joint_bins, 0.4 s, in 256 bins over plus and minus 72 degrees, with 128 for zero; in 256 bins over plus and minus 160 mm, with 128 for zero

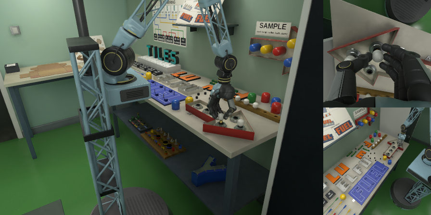R joints 34 35 11 126 -18 20 -120, 522 -218 94, 0 0 -100, -38 93 0, 26, tips 0 -24 176, 30 20 177, 0 26 179, -30 18 177. Torso joints 699. Camera -162 -1074 630, 34 84 -42, 92 -39 -4

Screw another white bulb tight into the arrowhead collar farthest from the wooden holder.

127 130 127 128 128 126 130 19 128 126 129 128 129 129 128 128 128 128 128 128 128
